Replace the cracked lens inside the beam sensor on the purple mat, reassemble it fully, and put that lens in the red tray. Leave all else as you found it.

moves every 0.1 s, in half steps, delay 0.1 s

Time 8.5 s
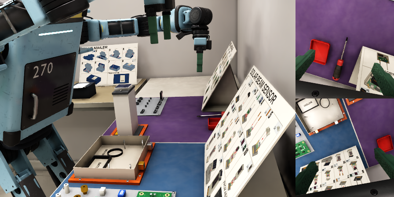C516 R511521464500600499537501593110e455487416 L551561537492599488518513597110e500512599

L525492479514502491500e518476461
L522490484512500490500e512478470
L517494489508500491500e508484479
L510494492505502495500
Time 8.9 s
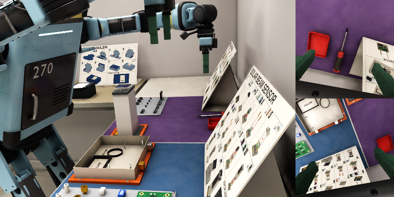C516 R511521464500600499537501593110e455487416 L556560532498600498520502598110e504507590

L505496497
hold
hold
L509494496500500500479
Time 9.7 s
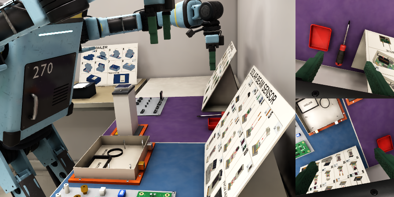C516 R511521464500600499537501593110e455487416 L563558529500600500520500598072e506505583

L538580485
L527598489
L516602493e501542474
L507598497e500540480
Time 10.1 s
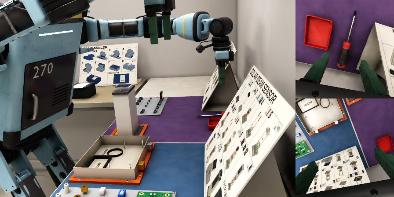C516 R511521464500600499537501593110e455487416 L570576526499600500520500598059e508513572

L504590501e497540483
L502568500
L500540500
L500518498
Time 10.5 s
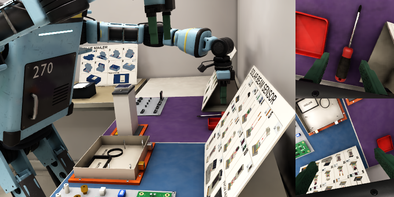C516 R511521464500600499537501593110e455487416 L571593526500600500520500598059e508521568

hold
hold
hold
L507514504
L515532505500502500500
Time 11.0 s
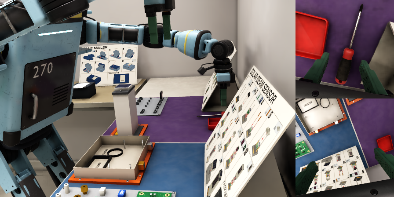C516 R511521464500600499537501593110e455487416 L571594526500600500520500598059e508522567

L514546503
L512550500500502500500
L506546501
L502536500
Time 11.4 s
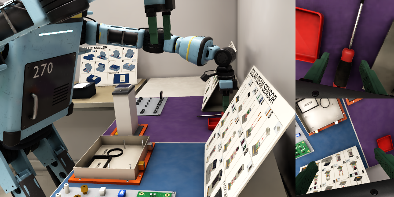C516 R511521464500600499537501593110e455487416 L574603527500600500521500598059e507528560

L500526500
L500516500
L500508500
hold
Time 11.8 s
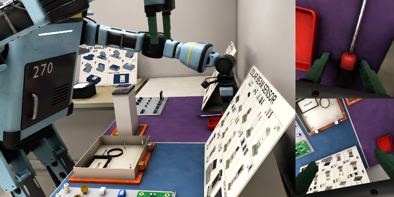C516 R511521464500600499537501593110e455487416 L574609527500600500521500598059e506531555

hold
L500500500500500500460
L500500500500500500460
L500500500500500500460
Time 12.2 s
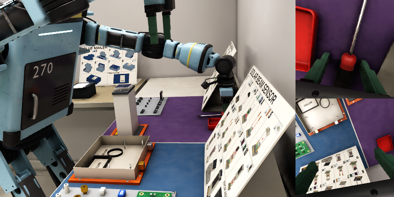C516 R511521464500600499537501593110e455487416 L574610527500600500521500598051e506532555

L500500500500500500460
L500500500500500500471
hold
L500498500
L500488500
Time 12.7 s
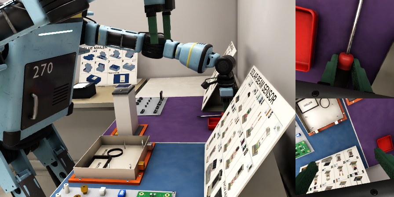C516 R511521464500600499537501593110e455487416 L574610527500600500521500598027e506532555

L500474500
L500460500
L500454500
L500460500
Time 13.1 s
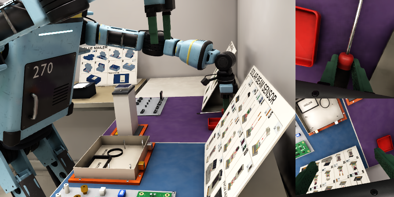C516 R511521464500600499537501593110e455487416 L574605527500600500521500598027e507529559

L500474500
L500486500
hold
hold
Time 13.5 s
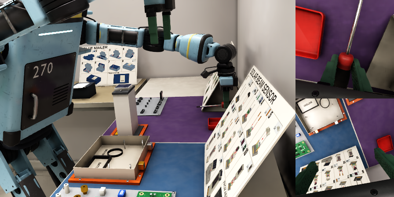C516 R511521464500600499537501593110e455487416 L574599527500600500521500598027e508526562

hold
R499500494508506491489e488494471 L498492498498508502500
R497500487518514483479e472496437 L497484495495516503500
R489498473522516480500e464504419 L494480491495524505500
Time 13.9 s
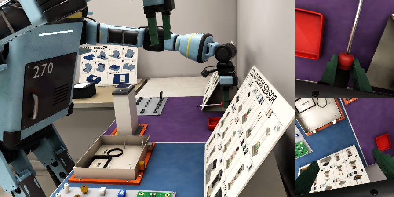C516 R511521464505600503540495591096e454487414 L574597527499600499525501597027e508526562

R481498461524516481489 L487480483493530507500
R478498449524514482500 L482476476490534508500e502484500
R475498442524514482490 L477472473491534506500
R472498439524516482500 L472470466491534506500
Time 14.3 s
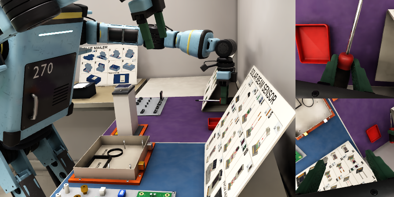C516 R507521454520596519548473583071e445490395 L571592523494600494547509588027e508523563

R470500437526514485490 L469468461489534506500
R472496435526514485500 L465464454487534505500
R476496440526514485500 L461464451487532505500
R478496449526512485500 L458460446487532503500
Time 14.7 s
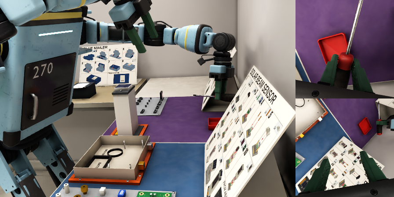C516 R501520440536587534552451570058e429498376 L564585513487598487567518572027e509521565

R481498455528512485500 L456460444487534503500
R488496469527512487500 L455458442487534503500
R494496480525510489500e448522475 L452458437487532503500e502484488
R498496491516506493500 L452456435485532503500e503482486
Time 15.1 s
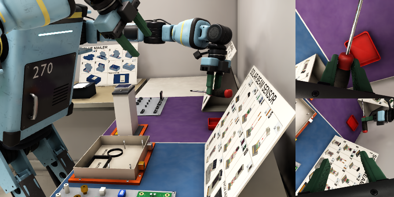C516 R497520432547576545552435556058e413506366 L555577503482597482581525553027e509519565

R498500498507502497500 L450456435485532503500
L448456434484532501500
L448456434484532501500
L449456432484532501500
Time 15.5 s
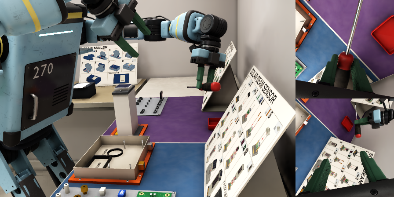C516 R497519431551571549551429549058e409508364 L542566486475594476592531525027e509516561

R500500500 L449456432482532498500
L448458434482530498500e499488473
L448458436482530500500e498488469
L452460437482530498500e497492467
